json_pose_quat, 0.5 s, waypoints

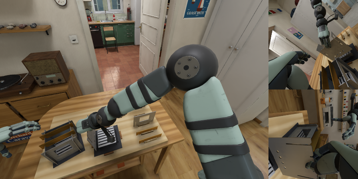R 469 94 179, 54 2 -84, -2 100 2, 0, tips 12 35 104, 20 43 106, 5 44 105, -8 37 47. L 445 306 233, 19 -37 -91, -42 81 -42, 81, tips 13 22 96, 18 -101 97, 3 -102 98, -10 -102 95. Base. Camera 135 -24 643, 73 -25 -63, -32 -95 0
{"right": {"position": [0.469, 0.094, 0.179], "rotation": [0.283, -0.007, 0.959, 0.010], "gripper": 0.000, "thumb": [0.012, 0.035, 0.104], "index": [0.020, 0.043, 0.106], "middle": [0.005, 0.044, 0.105], "ring": [-0.008, 0.037, 0.047]}, "left": {"position": [0.445, 0.306, 0.233], "rotation": [0.049, -0.230, 0.949, -0.209], "gripper": 0.081, "thumb": [0.013, 0.022, 0.096], "index": [0.018, -0.101, 0.097], "middle": [0.003, -0.102, 0.098], "ring": [-0.010, -0.102, 0.095]}, "base": [0.000, 0.000, 0.000]}

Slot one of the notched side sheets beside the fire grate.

{"right": {"position": [0.468, 0.095, 0.173], "rotation": [0.282, -0.007, 0.959, 0.011], "thumb": [0.018, 0.074, 0.079], "index": [0.014, 0.021, 0.093], "middle": [0.004, 0.027, 0.094]}, "left": {"thumb": [0.013, 0.023, 0.096], "middle": [0.003, -0.102, 0.097], "ring": [-0.011, -0.102, 0.094]}, "base": [0.000, -0.001, 0.001]}
